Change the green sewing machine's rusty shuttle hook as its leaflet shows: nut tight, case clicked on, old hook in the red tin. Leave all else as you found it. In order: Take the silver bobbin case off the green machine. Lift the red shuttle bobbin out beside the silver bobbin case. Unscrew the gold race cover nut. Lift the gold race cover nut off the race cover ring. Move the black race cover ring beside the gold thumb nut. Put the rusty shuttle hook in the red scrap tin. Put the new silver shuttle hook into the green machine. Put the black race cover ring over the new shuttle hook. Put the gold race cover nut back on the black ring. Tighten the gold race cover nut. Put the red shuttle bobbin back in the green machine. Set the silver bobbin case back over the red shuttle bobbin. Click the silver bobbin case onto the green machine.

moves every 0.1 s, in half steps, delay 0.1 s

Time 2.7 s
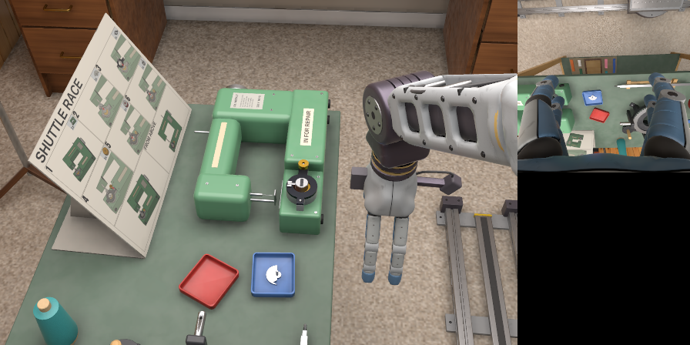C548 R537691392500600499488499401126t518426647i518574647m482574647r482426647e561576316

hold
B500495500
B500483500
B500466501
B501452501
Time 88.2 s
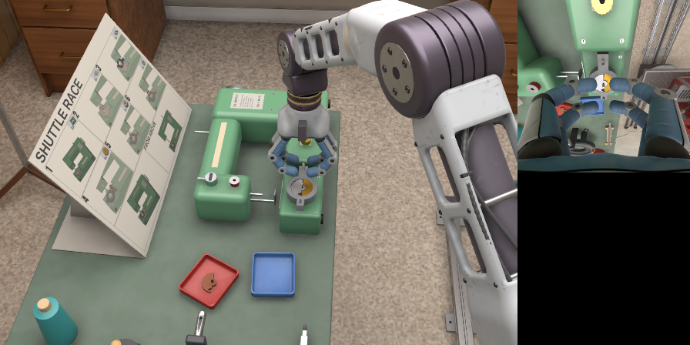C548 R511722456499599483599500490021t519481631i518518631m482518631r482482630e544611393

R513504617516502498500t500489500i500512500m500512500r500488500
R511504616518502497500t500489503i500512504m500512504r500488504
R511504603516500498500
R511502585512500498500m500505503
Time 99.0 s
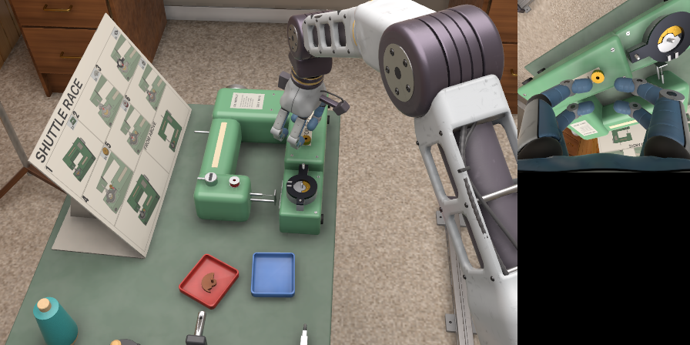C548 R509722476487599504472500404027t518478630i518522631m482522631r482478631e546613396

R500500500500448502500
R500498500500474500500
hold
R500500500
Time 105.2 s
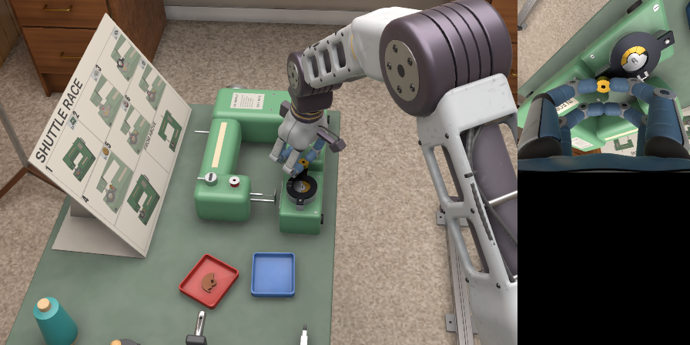C548 R509728464491599512421500438013t518485630i518515630m482506626r482493626e544606389

R513502508500602500500
R515500504500602502500
R516500502500602502500
R516502500500604500500
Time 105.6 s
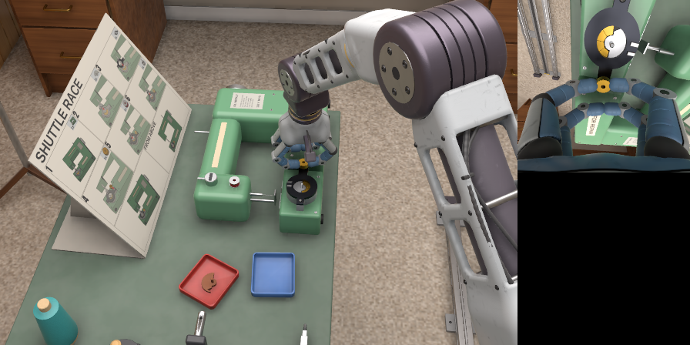C548 R512728465502599515401500517013t518485630i518515630m482506626r482493626e542606388

R516502496498608500500
R515500492500612500500
R515500490500614500500
R512502486500614502500
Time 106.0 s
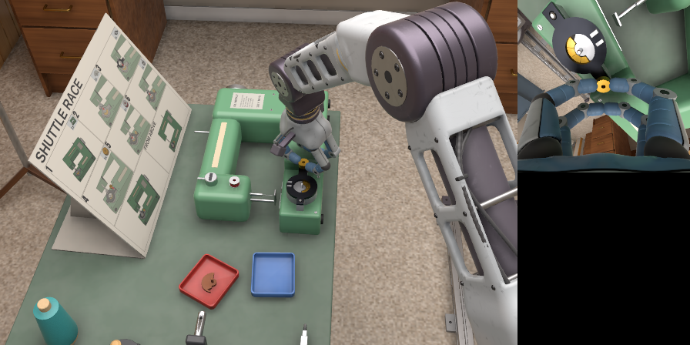C548 R515728463512599510436500577013t518485630i518515630m482506626r482493626e540608389

R508502485500612502500
R506502483498612500500
R502500484498612500500
R499502482500614502500
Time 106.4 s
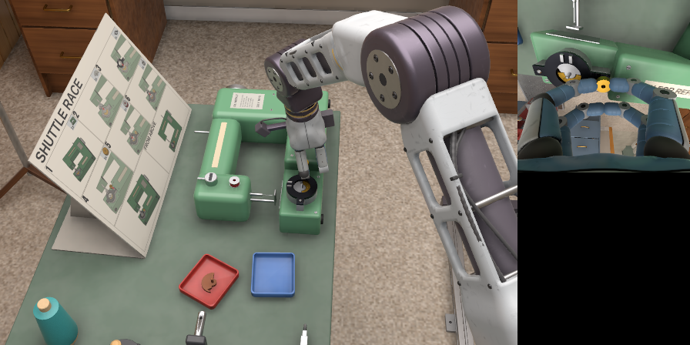C548 R516729460515599498513500599013t518485630i518514630m482506626r482493626e540610391

R495502482500614502500
R492502485498612502500
R490502487498612502500
R486500490498614500500
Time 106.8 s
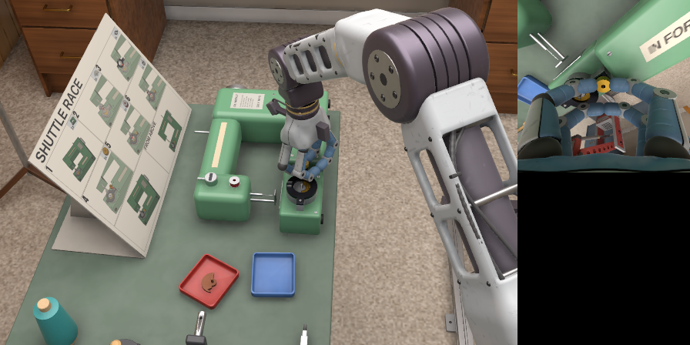C548 R514729456509599488581500558013t518485630i518514630m482506626r482493626e541612393

R485500492498614500500
R483502496500612502500
R484500500500612502500
R484500502500612502500
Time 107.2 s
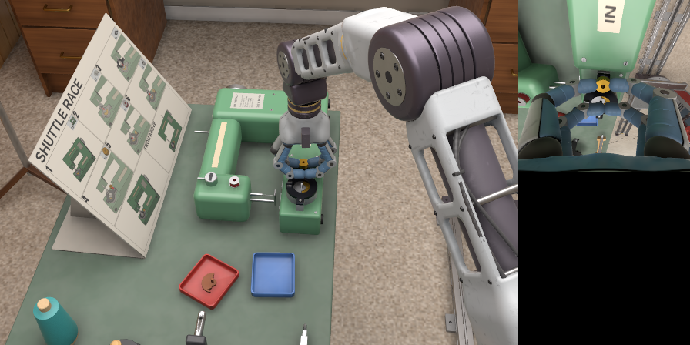C548 R511729455497599485598500480013t518485630i518514630m482506626r482493626e543611393

R485502506500612502500
R487500510500606502500
R489500510498590502500
R493500507498564500500t500505498i500491496m500498499r500502499
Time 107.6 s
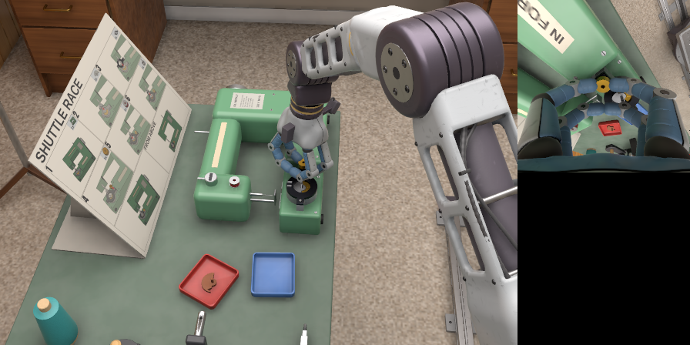C548 R508729457488599491558500419013t518485630i518514630m482506626r482493626e544610392

R497500505500532500500t500501500i500498500m500499500r500501500
Rt500499500i500501500m500501500r500499500
R500498500
R500500500500500500500t500499500m500501500r500499500
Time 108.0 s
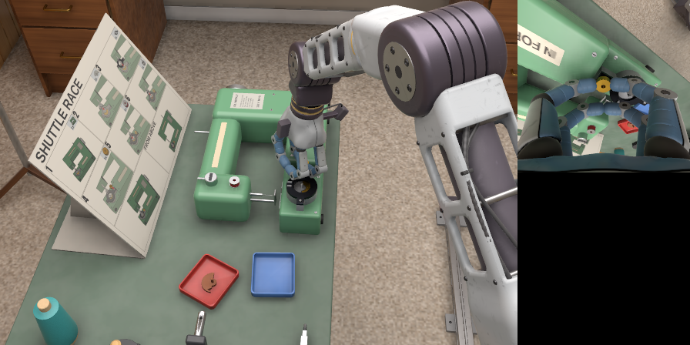C548 R507728458487599493546500411017t518483630i518516630m482507627r482492627e545609392

Rt500499500i500501500m500502500r500498500
Rt500496499i500504499m500504500r500496500
R500500498500490500500t500494501i500506500m500509502r500491502
R503500493500464500500t500497500m500510503r500491503
R507500491500436500500i500502500m500508503r500492503
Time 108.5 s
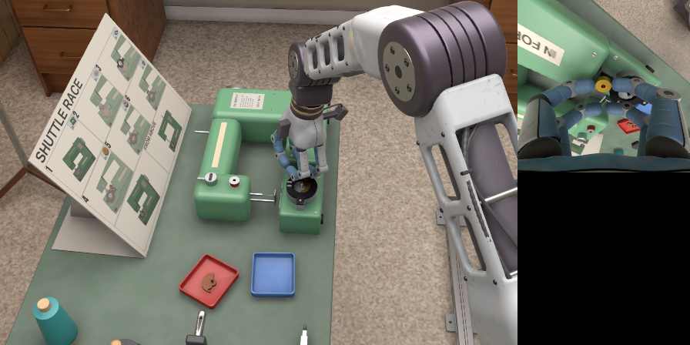C548 R508729458487599492551500414025t518479630i518520630m482513627r482487628e544609392

R509500493500410500500t500501500i500499500m500505502
R511500492500394498500t500501500
R515500492500388498500
R518500495500388500500r500499501
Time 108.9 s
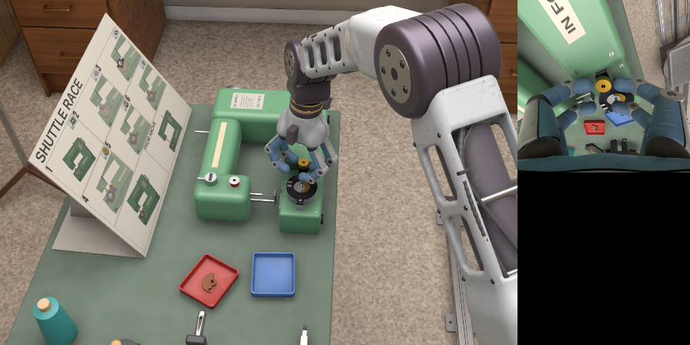C548 R510728455496599485597500474025t518480630i518520630m482519630r482481630e543611393

R518500499500388500500
R517500504502388498500
R515500506502388498500
R514500510500388498500
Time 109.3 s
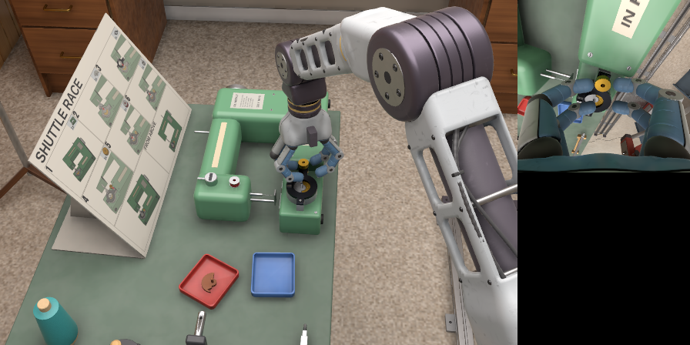C548 R514728456508599488585500553024t518480630i518520630m482519630r482480631e541612393

R512500512500388498500
R508500515500388500500
R504498516500388500500
R502500516500388498500
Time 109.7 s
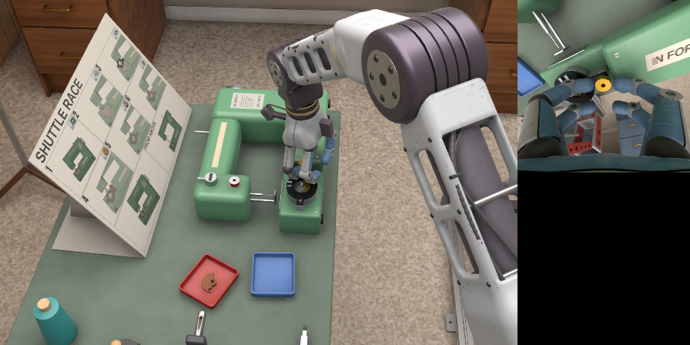C548 R516728459514599496529500596024t518480630i518520630m482519630r482480631e540610391

R498500516502388498500
R496500517500388500500
R492498515500388500500
R490500512500388500500
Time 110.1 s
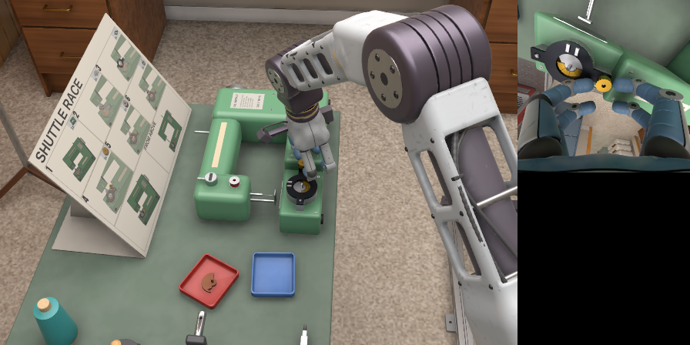C548 R516728463513599507450500587024t518480630i518520630m482519630r482480631e541608390

R487500510502388500500
R485500508502388500500
R484500504500392498500
R486500502500396498500
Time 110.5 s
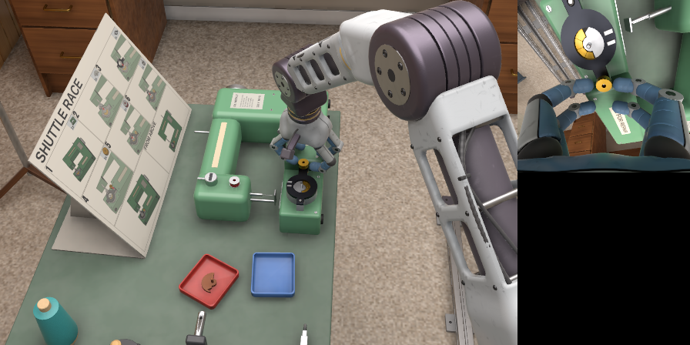C548 R513728465503599515403500523024t518480630i518520630m482519630r482480631e542606388

R486500498500398500500
R485500496500398500500
R487502494500398500500
R489502492500398500500t500501500r500501500
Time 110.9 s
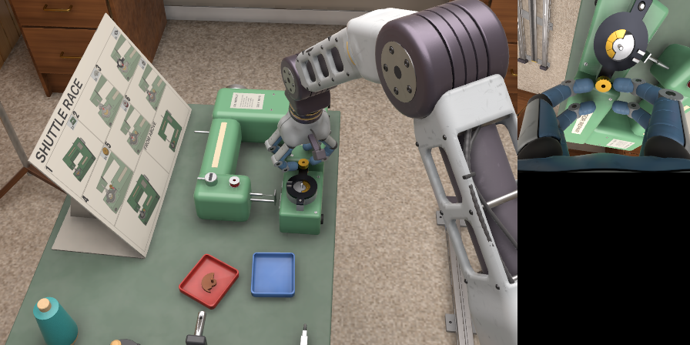C548 R509728464493599513413500451024t518480630i518520630m482519630r482480631e544606389

R490500487502396500500t500504500i500496500m500496500r500504500
R492500485502394500500t500505500r500505500
R496500486500402498500i500496500m500496500r500505500
R497502490500418498500t500498500i500496501m500496501r500505500
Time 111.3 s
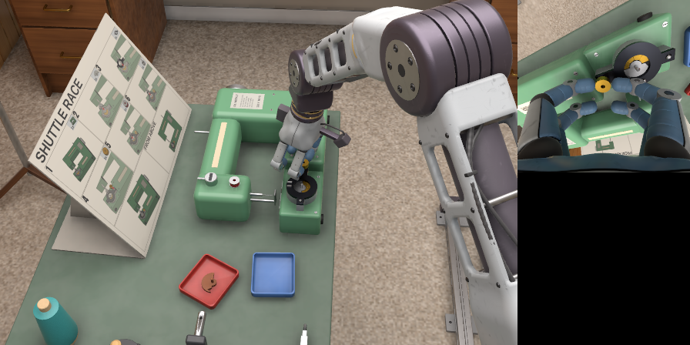C548 R507729461486599503478500402017t518484631i518517630m482516630r482484631e545607390

R497500492500446500500i500496501m500496501r500505500
R499500496500476500500i500501500m500495500r500505500
Ri500501499m500495500r500505500
Rm500495500r500505500
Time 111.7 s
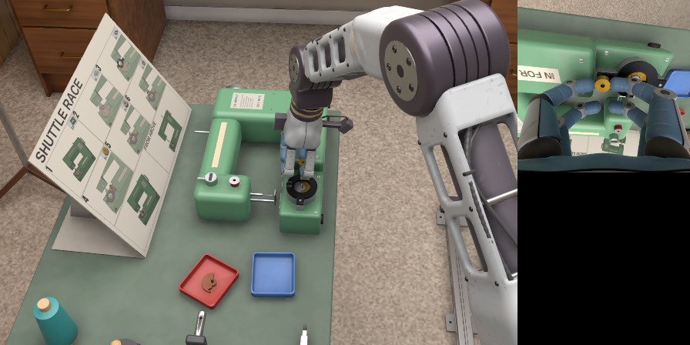C548 R507729460485599500502500400020t518481630i518517631m482511631r482490631e545608391

Rm500495500r500505500
Rm500495500r500505500
Rt500504499i500497499m500498498r500502498
Rt500507497i500492496m500494495r500506495
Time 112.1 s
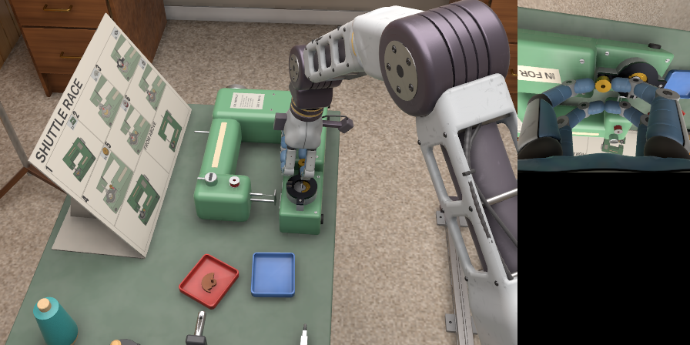C548 R507729460485599500502500400020t518481630i518517631m482507631r482494631e545608391

Rt500510496i500488494m500490492r500510492
R500500502500516500500i500488494m500490493r500510493
R501498506500544502500t500508497i500487494m500489494r500511494
R503498510500572502500m500488494r500512494
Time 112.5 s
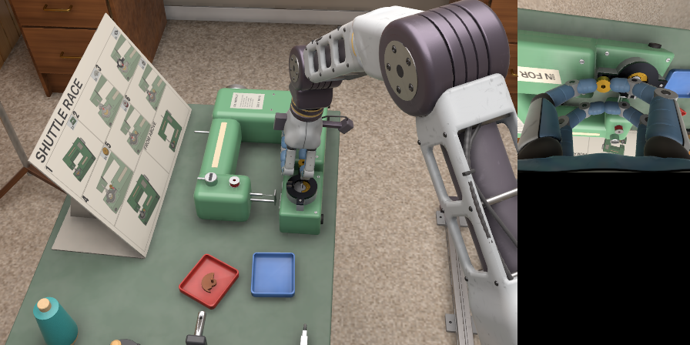C548 R507729460485599501494500400014t518485630i518515630m482506629r482495629e545607391

R506500513500592500500t500508496
R508500515498602500500
R510500513498604502500
R512500510500604502500
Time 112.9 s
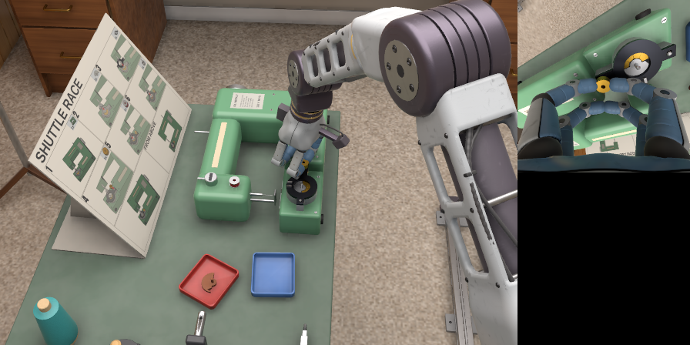C548 R508729464489599511426499432013t518486630i518515630m482506630r482495630e544606389

R513500508500602500500
R515500504500602500500
R514500502500602500500
R516500500500604500500
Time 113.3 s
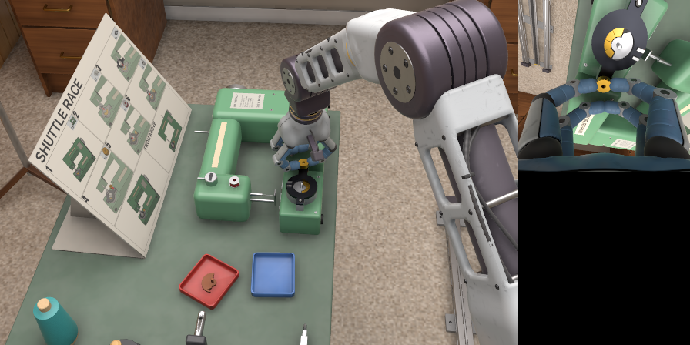C548 R511729465498599515400500491013t518486630i518515630m482506630r482495630e542606388

R516500496500606502500
R515500494500610502500
R515500490498612500500
R512500486498614500500
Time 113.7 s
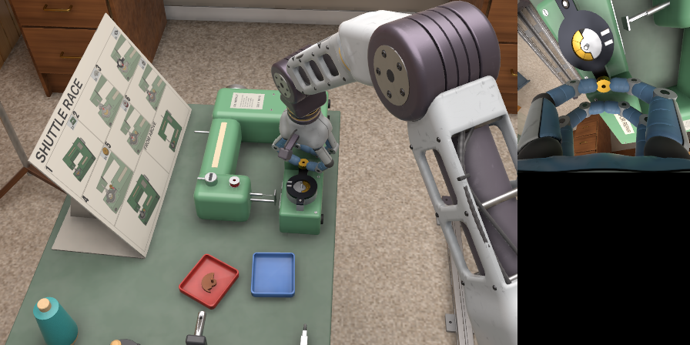C548 R515729463511599510430500571013t518486630i518515630m482506630r482495630e541608389

R508500485500614500500
R506500485500612502500
R502500484500612502500
R500500484500612500500
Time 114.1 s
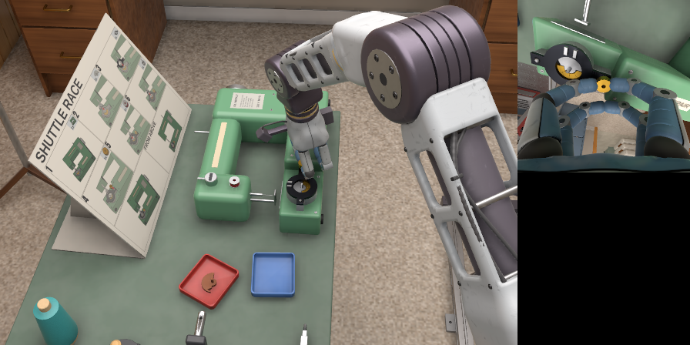C548 R517729460515599501494500600013t518486630i518515630m482506630r482495630e540610391

R496500484500612500500
R492500485500612502500
R490500487500614502500
R486500490498614502500
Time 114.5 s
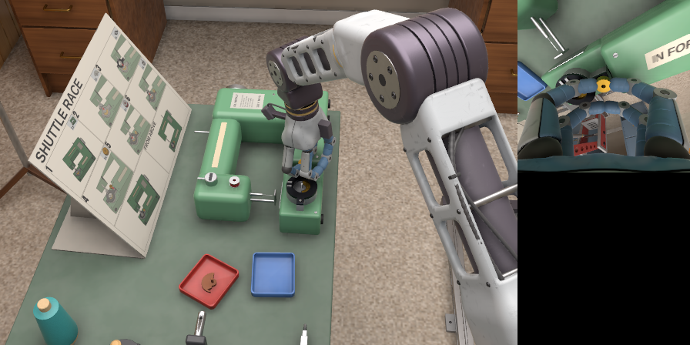C548 R515729457511599490569500572013t518486630i518515630m482506630r482495630e541612393

R485500492498612502500
R485500496500612500500
R484500498500612500500
R484500502500612502500
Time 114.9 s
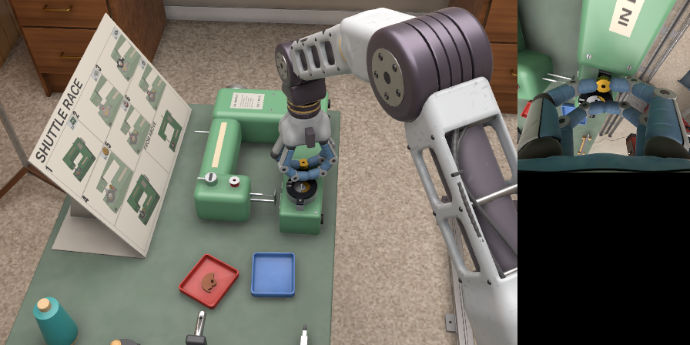C548 R511729455499599485599500488013t518486630i518515630m482506630r482495630e542612393

R485500506500612502500
R487500508500610500500
R489500510498596500500
R493500509500576502500t500506497i500490495m500490494r500510494
